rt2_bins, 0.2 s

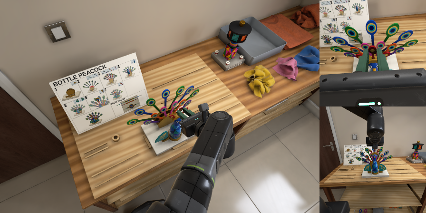R 400 -308 293, 87 -1 -50, -1 -100 0, 17. Base. Camera 112 -36 944, 46 -27 -85, -48 -88 2

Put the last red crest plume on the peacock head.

0 129 128 128 128 128 128 227 128 128 128
